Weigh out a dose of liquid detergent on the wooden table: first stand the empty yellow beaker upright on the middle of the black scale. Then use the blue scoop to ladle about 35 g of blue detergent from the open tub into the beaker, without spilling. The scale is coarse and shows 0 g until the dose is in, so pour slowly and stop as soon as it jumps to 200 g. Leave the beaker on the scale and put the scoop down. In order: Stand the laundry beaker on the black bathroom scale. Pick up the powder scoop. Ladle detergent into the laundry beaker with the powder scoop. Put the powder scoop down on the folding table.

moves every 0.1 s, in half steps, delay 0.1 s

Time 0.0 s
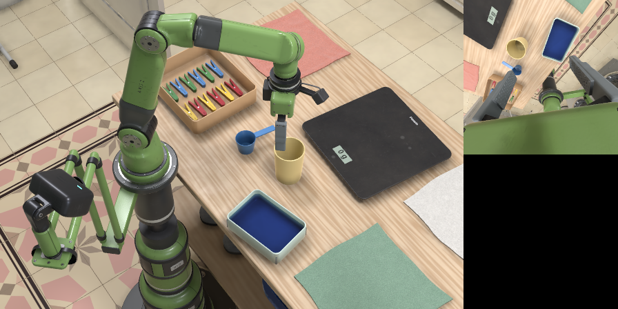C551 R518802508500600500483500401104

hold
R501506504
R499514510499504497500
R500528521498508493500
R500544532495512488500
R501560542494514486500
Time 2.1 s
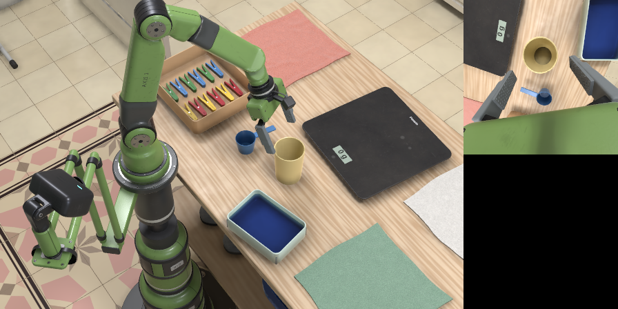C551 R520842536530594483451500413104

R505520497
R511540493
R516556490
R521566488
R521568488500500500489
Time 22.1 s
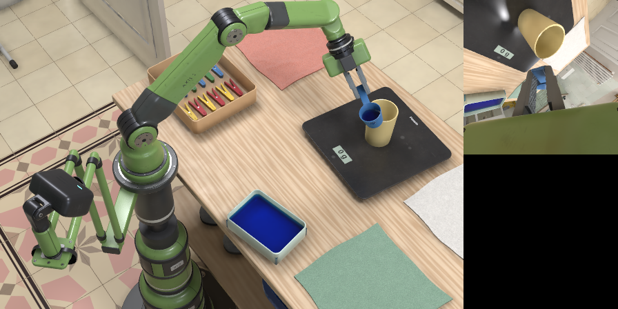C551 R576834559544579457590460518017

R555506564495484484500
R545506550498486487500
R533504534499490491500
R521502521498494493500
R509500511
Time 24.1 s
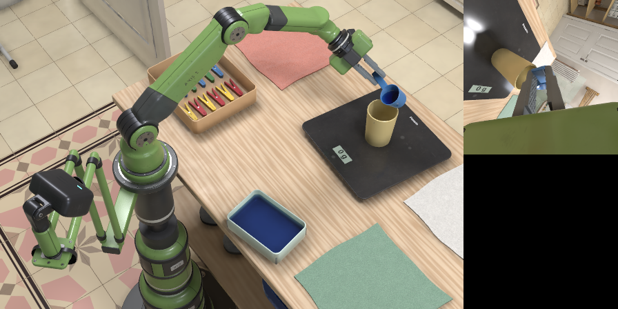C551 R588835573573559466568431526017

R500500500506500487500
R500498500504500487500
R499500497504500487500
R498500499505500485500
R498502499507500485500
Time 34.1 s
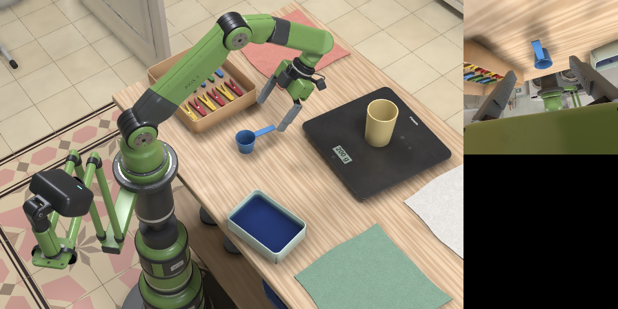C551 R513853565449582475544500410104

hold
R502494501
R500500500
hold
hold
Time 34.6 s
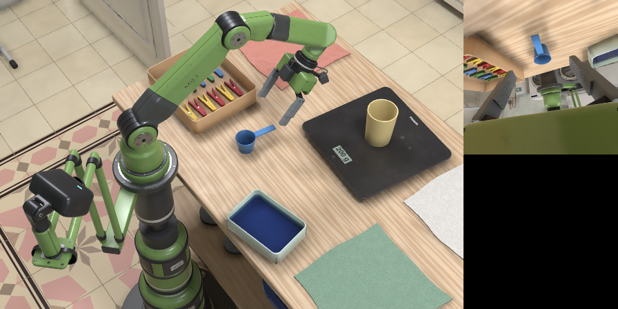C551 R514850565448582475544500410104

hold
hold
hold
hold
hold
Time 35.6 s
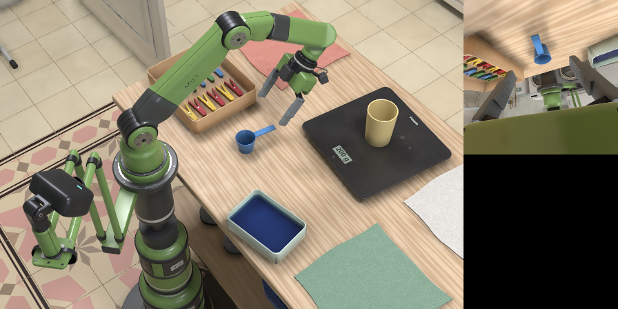C551 R514850565448582475544500410104

hold
hold
hold
hold
hold
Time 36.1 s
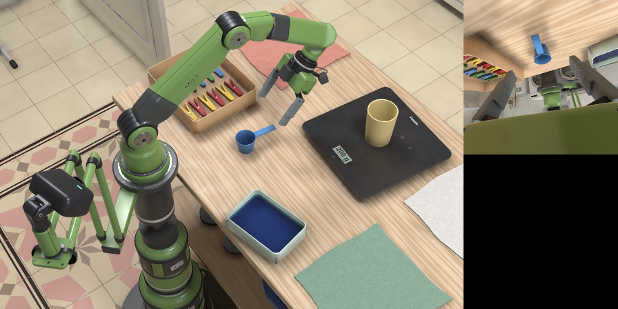C551 R514850565448582475544500410104

done
